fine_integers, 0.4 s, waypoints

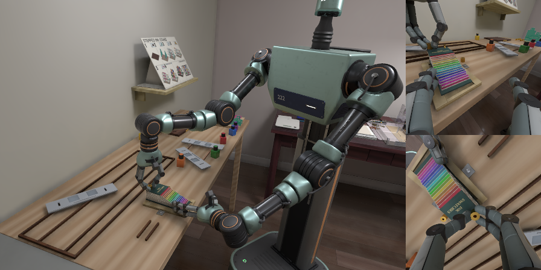R 651 -169 71, 0 0 -100, 100 -8 0, 5, tips 0 -11 145, 12 11 146, -12 11 147. L 532 -55 32, -5 -98 -21, -100 5 0, 126, tips 0 75 145, 12 -74 147, -12 -74 146. Base. Camera 957 594 615, -52 -76 -39, -83 55 5
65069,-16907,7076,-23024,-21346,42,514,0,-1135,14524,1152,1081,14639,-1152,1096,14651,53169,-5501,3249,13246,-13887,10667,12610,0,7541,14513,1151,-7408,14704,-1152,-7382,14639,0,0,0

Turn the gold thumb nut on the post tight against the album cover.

65195,-16711,7146,-30119,-8793,-65,0,0,-66,14076,1152,327,14381,-1152,318,14387,53153,-5498,3264,13247,-13887,10665,12610,0,7537,14547,1151,-7338,14725,-1152,-7375,14674,-14,-9,5
